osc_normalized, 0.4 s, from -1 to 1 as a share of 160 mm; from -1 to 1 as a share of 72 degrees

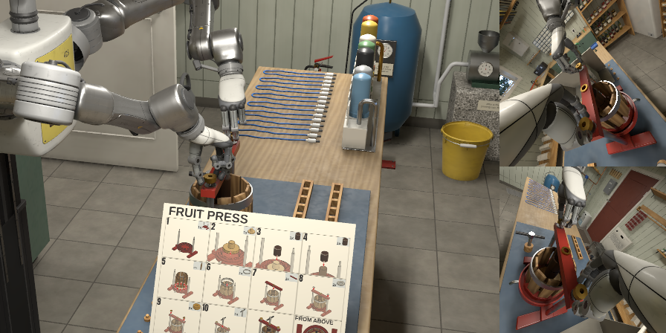R 536 -123 295, 0 0 -100, 64 76 0, 36, tips 14 25 134, 25 76 136, 7 77 136, -11 43 71. L 536 123 295, 13 2 -99, -24 97 -1, 21, tips 16 -33 134, 26 -70 136, 6 -69 135, -11 -46 60. Base. Camera 898 -1660 1110, -15 88 -45, 98 18 2

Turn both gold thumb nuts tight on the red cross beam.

[0.000, 0.000, 0.000, 0.000, 0.000, 0.000, 0.31, 0.000, 0.000, 0.000, 0.000, 0.000, 0.000, 0.000, 0.000, 0.000, 0.000, 0.000, 0.000, 0.000, 0.001, 0.006, -0.001, -0.003, 0.000, 0.89, 0.006, -0.032, -0.013, -0.002, 0.014, -0.008, 0.000, 0.015, -0.005, 0.000, 0.000, 0.000, 0.000, 0.000, 0.000]
